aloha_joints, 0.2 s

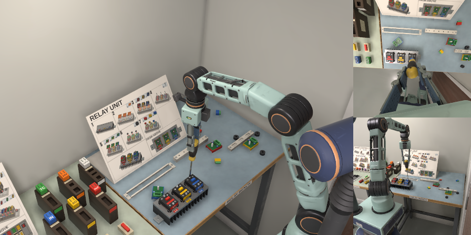R joints -29 19 -23 89 7 75 -20, 501 91 270, -3 -1 -100, 43 -91 -1, 31. Torso joints 365. Base. Camera -337 883 1382, 58 -49 -65, -62 -78 4
[-0.498, 0.337, -0.395, 1.556, 0.130, 1.307, -0.354, 0.22, 0.365, 0.000, 0.000, 0.000]

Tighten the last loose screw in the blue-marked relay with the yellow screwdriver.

[-0.544, 0.344, -0.460, 1.565, 0.169, 1.299, 0.086, 0.16, 0.365, 0.000, 0.000, 0.000]
